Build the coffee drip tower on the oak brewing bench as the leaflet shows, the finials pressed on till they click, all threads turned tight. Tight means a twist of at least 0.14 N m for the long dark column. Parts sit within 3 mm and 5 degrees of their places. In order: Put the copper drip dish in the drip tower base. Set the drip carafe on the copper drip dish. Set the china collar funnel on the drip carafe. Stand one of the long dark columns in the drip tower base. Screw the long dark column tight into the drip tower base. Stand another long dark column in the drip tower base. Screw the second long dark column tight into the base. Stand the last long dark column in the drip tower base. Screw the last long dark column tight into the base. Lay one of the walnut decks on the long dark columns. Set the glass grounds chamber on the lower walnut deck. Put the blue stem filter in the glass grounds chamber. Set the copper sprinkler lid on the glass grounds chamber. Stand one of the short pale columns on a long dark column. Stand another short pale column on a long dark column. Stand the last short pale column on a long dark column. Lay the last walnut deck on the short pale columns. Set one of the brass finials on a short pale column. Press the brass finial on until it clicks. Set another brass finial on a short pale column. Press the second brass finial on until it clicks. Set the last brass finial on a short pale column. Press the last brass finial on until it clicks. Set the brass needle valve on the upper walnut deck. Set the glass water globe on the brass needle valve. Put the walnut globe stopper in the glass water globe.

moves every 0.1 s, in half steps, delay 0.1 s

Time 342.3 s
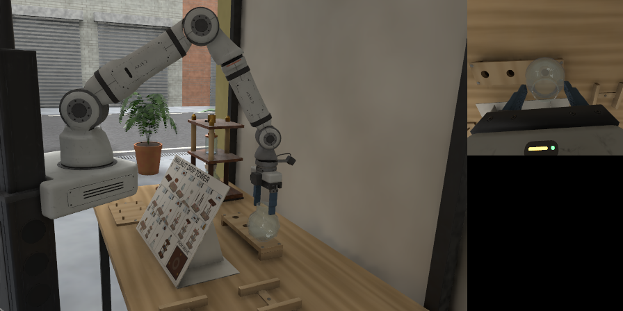C513 R529609537501600500548500412076e477474532

hold
hold
hold
hold
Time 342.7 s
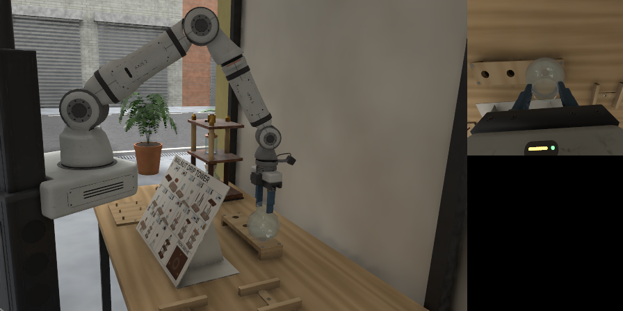C513 R529609537501600500548500412052e477474532

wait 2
R500482500
R499460502
R495432511
R489414526
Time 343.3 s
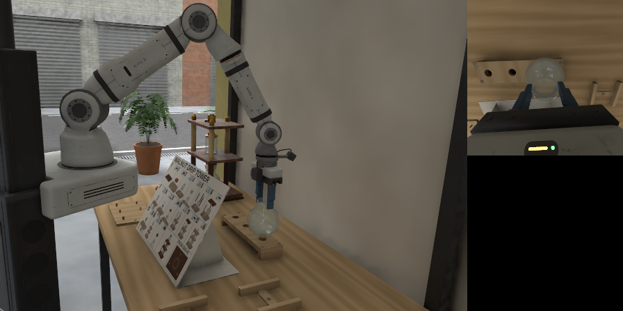C513 R529602538501600500548500412052e473469532

R482412552
R473422573
R469430584
R468432586
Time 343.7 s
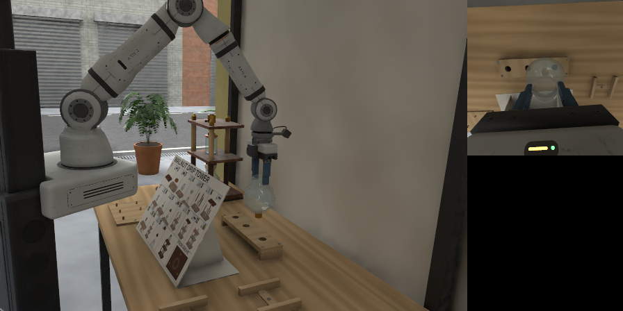C513 R525587549501600500548500412052e465461536

R466432585
R468432586500498500500
R469432587
R469432587
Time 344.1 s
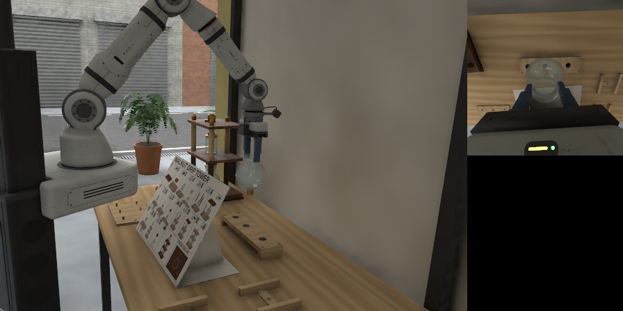C513 R517572569501600500549499413052e452452545

R469432584
R469432584
R469432587500498500500
R469434587
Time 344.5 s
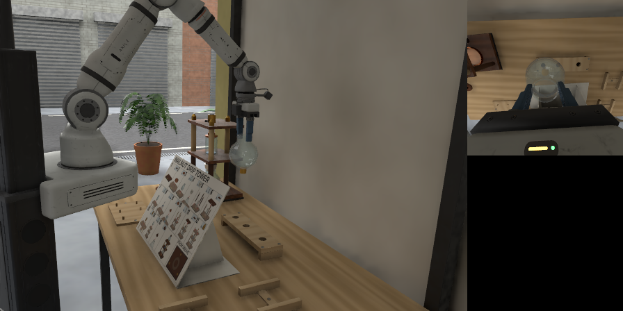C513 R511558587501600500549499413052e443448550

R469432587
R468432586
R468432586
R468434586502498501500
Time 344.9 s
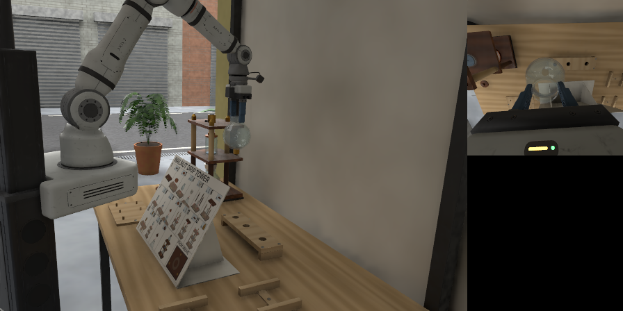C513 R504545605501600499549499413052e437446555

R469432587
R468432586
R468432586
R468434586500498500500
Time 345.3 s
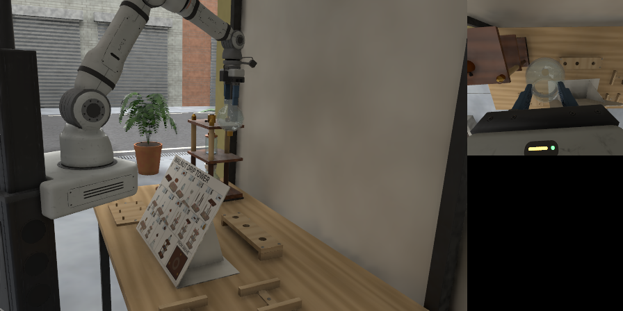C513 R498532620500600500550500413052e434446559

R468438589
R466442592
R465446594
R465446594
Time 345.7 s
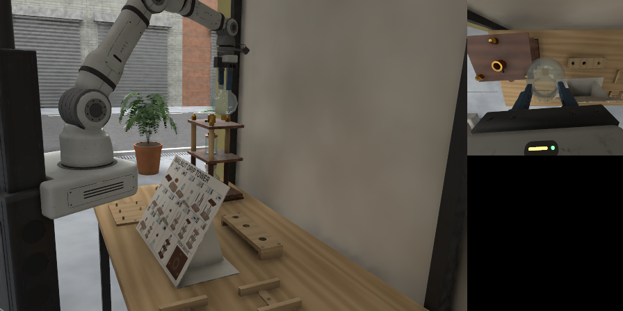C513 R491519641500600499551499414052e433451569

R465446594
R464450595501498498500
R465468598
R465492598
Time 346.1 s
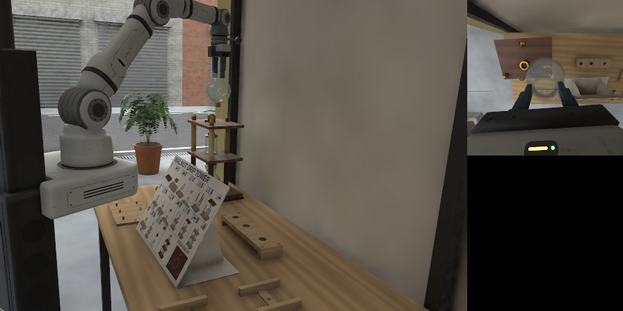C513 R484510658501600500552499414052e433457579

R469524584
R477546563502498501500
R485548535
R493536515
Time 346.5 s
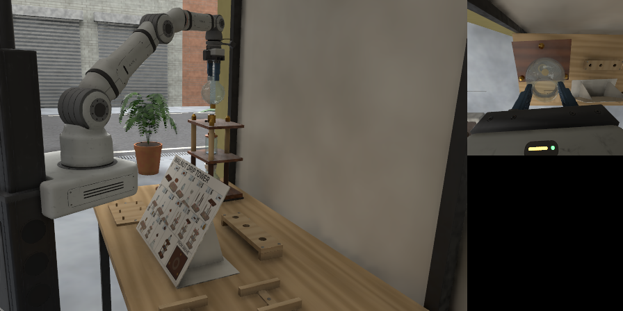C513 R479515674500600500552500415052e434470593

R498520503
hold
hold
hold
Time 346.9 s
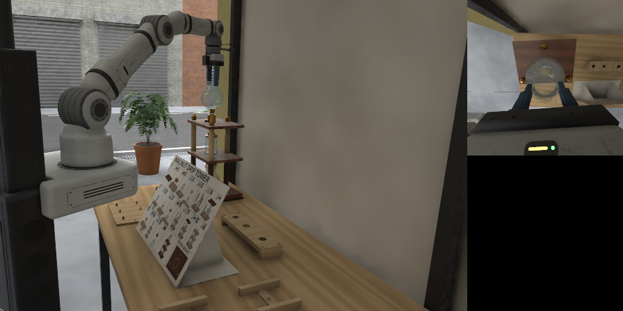C513 R478519675500600500552500415052e434471594

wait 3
R498500499
R498504499
R498506499
R498508499
R499508497
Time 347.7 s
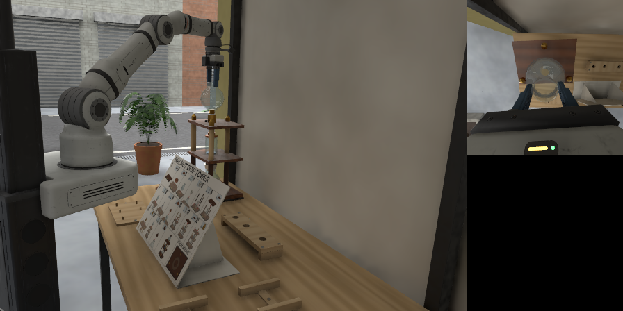C513 R478521675500600500552500415052e434471594

R499508497
R498506499
R498508499
R500508500
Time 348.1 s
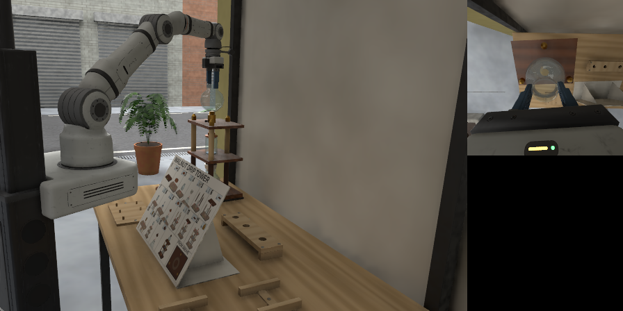C513 R478523675500600500552500415052e434470593

R501508498
R501508498
R498508499
R498508499
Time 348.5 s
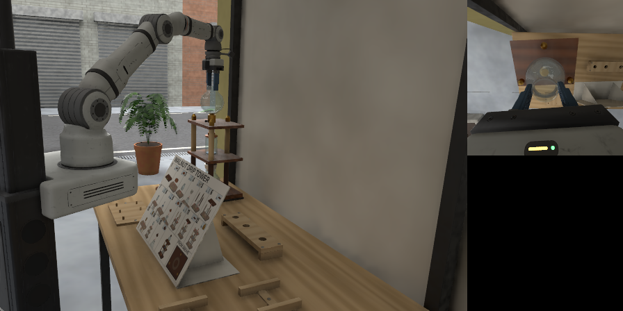C513 R478525675500600500552500415052e434470593

R498510499
hold
R500502500
hold
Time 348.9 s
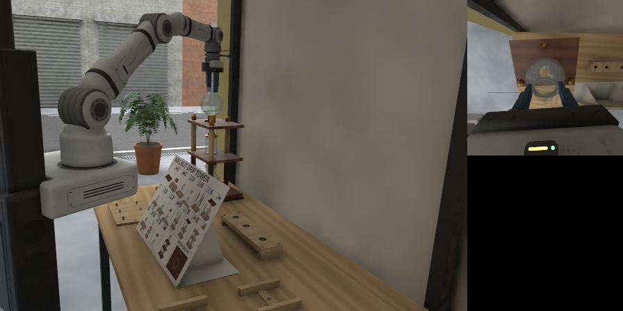C513 R478526675500600501552500415052e433470593

R500498500
hold
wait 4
R500498500500500500516
R500500500
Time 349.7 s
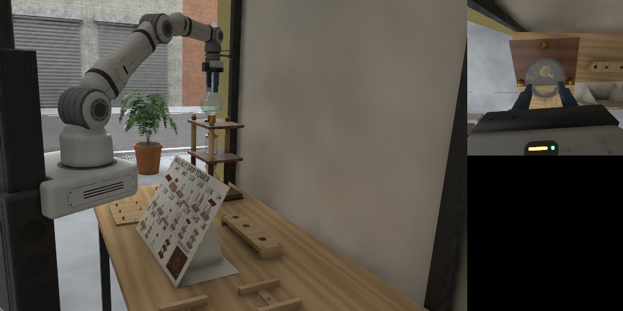C513 R478526675500600500552500415052e434470593

hold
hold
hold
hold
R501480498
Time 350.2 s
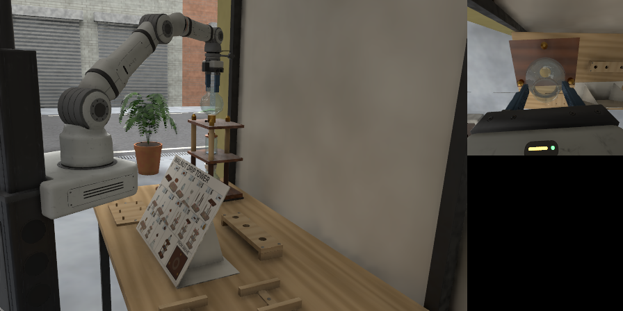C513 R478526675500600500552500415068e434470593

R498458499
R483432501
R465418504500496500500
R434430508500490500500
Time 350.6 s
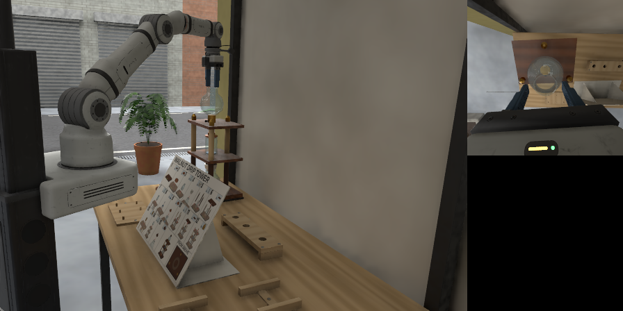C513 R476517675500600500552500415068e432470594

R408462511500484500474
R398510512500484500500
R407548510500484500500
R420578507499484502500
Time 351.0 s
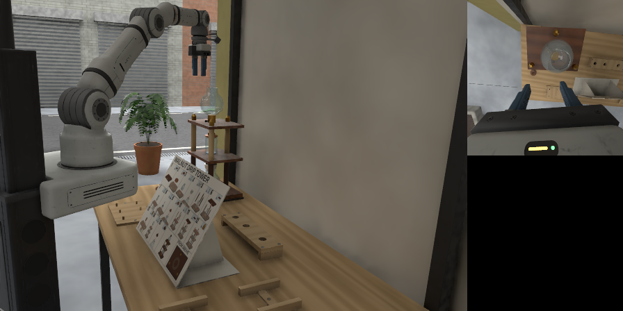C513 R461511677501600501560500420055e425465592

R429588508499484502500
R431594509500486500500
R434594508500488500500
R440598505500490500500
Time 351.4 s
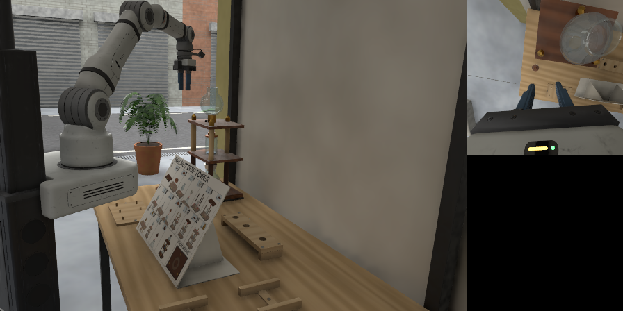C513 R445528679500600500568500427042e417461591

R450604504500490500500
R457608504502492501500
R457608504502492501500
R460608503500494500500
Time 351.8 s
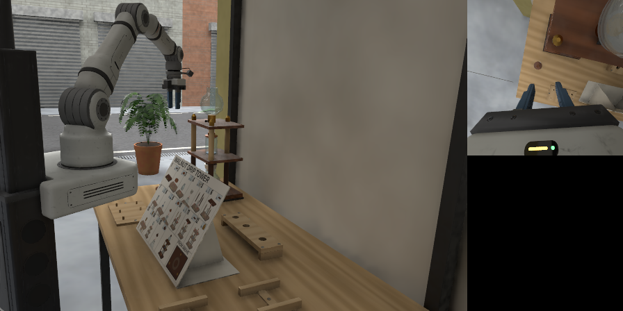C513 R434549681500600500573500432042e413463594

R463608503500494500500
R465610504500494500500
R466610502
R467610503502496501500
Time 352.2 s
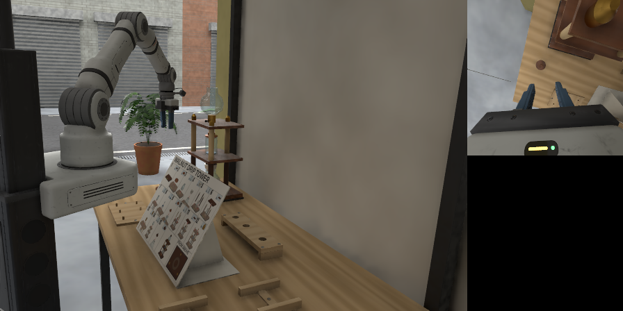C513 R426575682500600500576500435042e410472603

R475612503
R486614500500498500500
R494616499
R497614501
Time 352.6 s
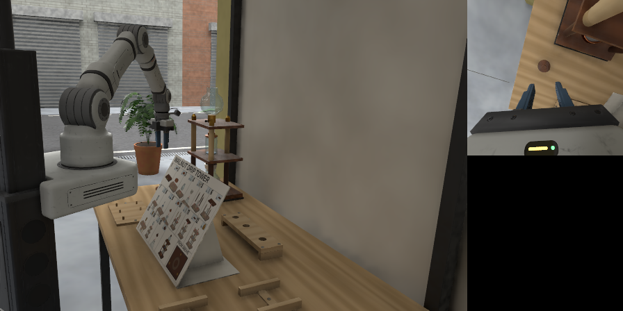C513 R421598682500600500577500437042e410484611

R500614500
R500606500
R501594498
R501570498
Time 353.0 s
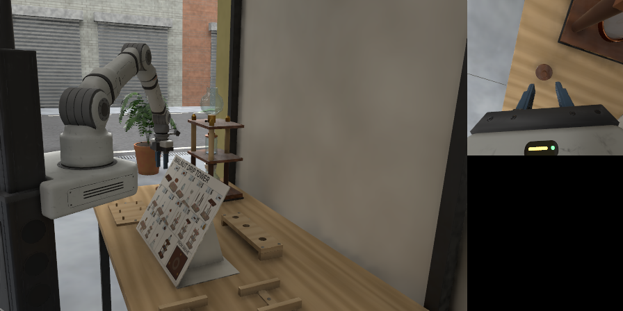C513 R421621682500600499577500437042e411499617

R500546500
R500522500
hold
hold
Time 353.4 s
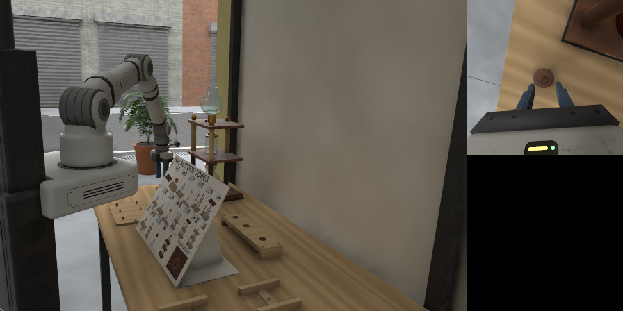C513 R421630682500600500577500437042e411503619

hold
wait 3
R497510501
R494522501
R494536501
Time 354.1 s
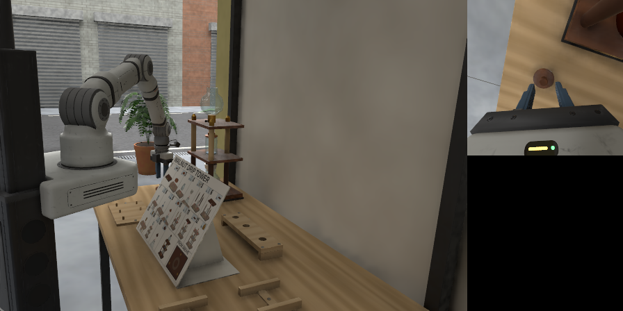C513 R421630682500600500577500437042e411504619

R496544502
R498542499
R500530500
R500514500
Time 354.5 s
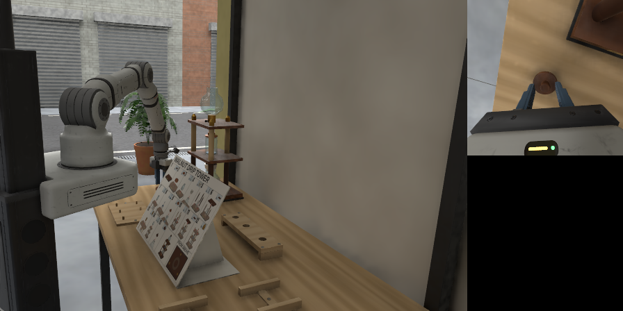C513 R420639682500600500577500437042e411512621

hold
hold
R500500500500500500470
hold
hold
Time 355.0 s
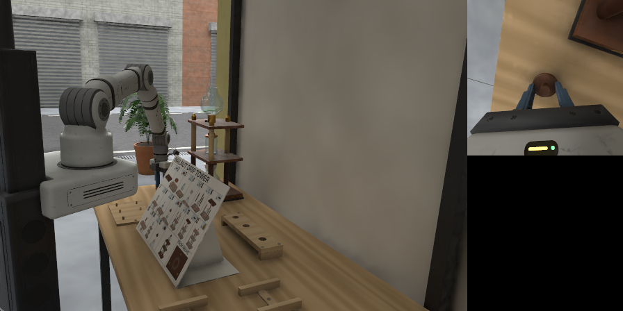C513 R420640683500600500577500437042e411512621

hold
hold
hold
hold
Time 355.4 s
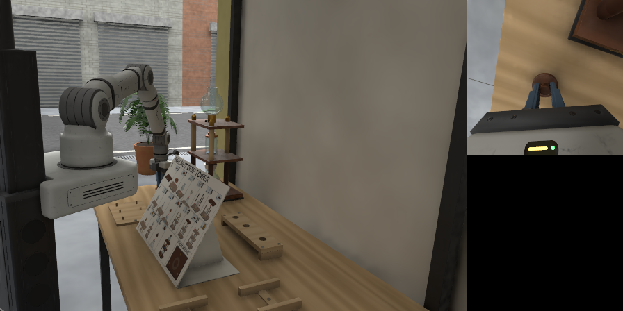C513 R420640683500600500577500437020e411512621

hold
R500482500
R500460500
R500428500
R500406500
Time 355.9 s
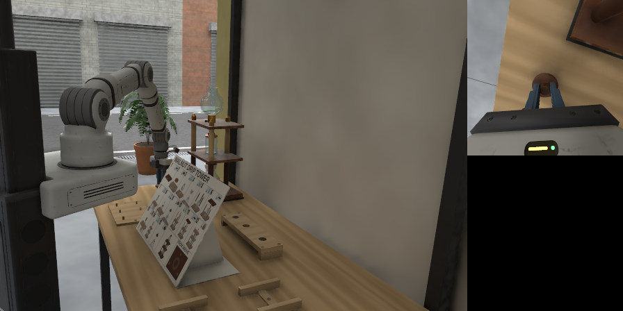C513 R420635683500600500577500437020e411509621

R500390500
R500388500
R500386500
R500386500
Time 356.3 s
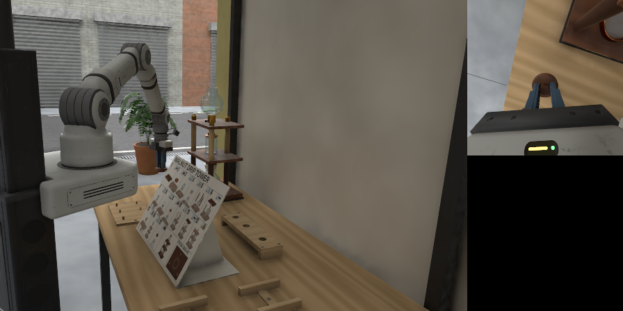C513 R420610683500600500577500437020e410490614

R500384500
R503386499
R513388498
R525390497
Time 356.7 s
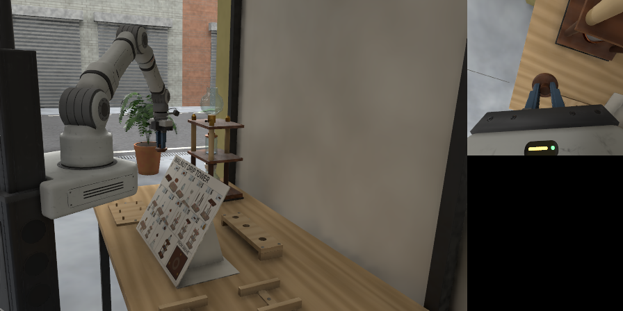C513 R421590682500600500577500437020e409479608

R533390497
R534392495
R535392496500500500500
R537392497
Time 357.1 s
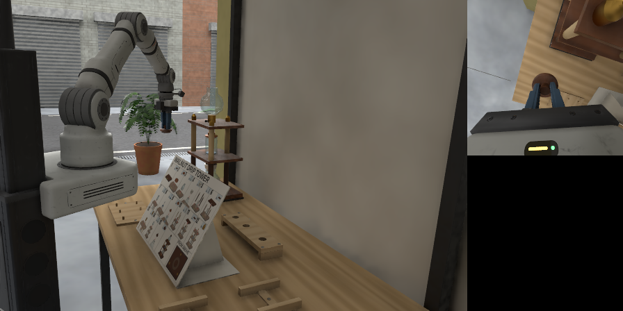C513 R427567682500600500577500437020e411469600

R540392497
R543394496
R545396495
R548396495
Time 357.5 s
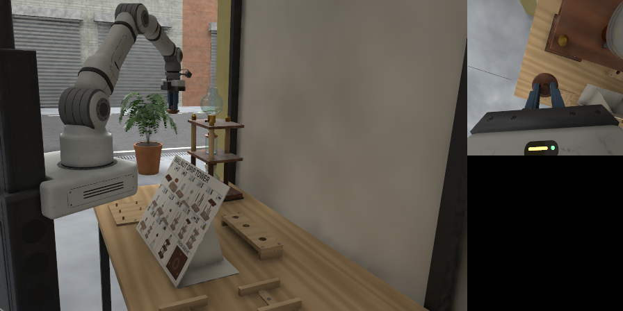C513 R437542681500600500577500437020e414462593

R551398494
R555400494
R558404494
R563408494
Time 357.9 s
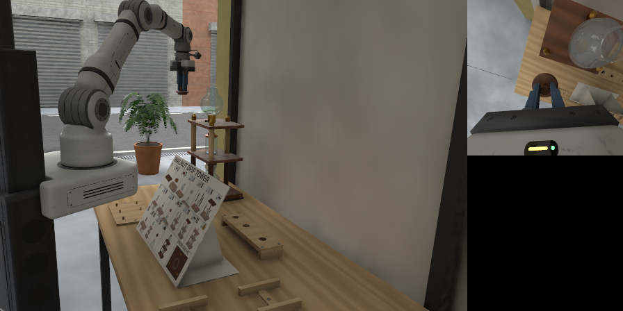C513 R446524679500600500577500437020e417461591

R565410493
R574418492
R586446490
R599480489
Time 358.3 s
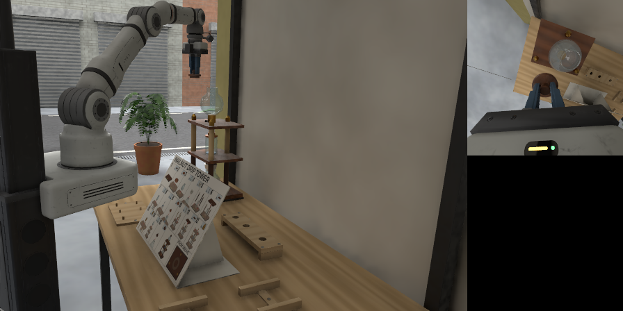C513 R463505677500600500578500437020e427468594

R591522490
R571548492
R541550495
R521538497
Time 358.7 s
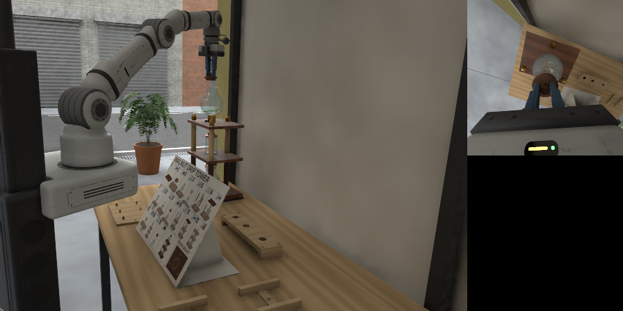C513 R477511676500600500577500437020e434474596

R508520498
hold
hold
hold
hold
